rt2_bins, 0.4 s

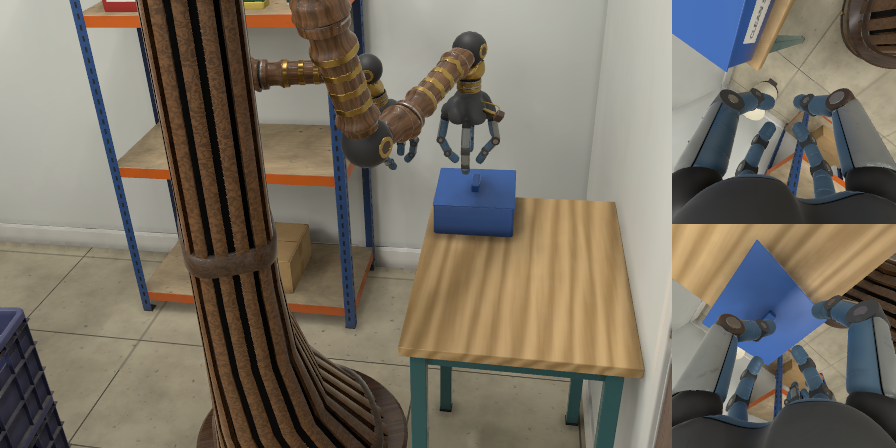R 518 96 199, 0 0 -100, -90 43 0, 40, tips 0 -30 179, 64 0 179, 0 30 179, -65 0 179. L 388 304 128, 27 6 -96, -57 -79 -21, 45, tips 0 32 179, 32 0 179, 0 -32 179, -32 0 179. Base. Camera -151 -1576 1054, 16 85 -50, 97 -22 -7

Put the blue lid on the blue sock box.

1 128 128 128 128 128 128 203 128 128 128 128 128 128 128 128 128 128 128 128 128 128 128 128 128 128 196 128 128 128 128 128 128 128 128 128 128 128 128 128 128 128
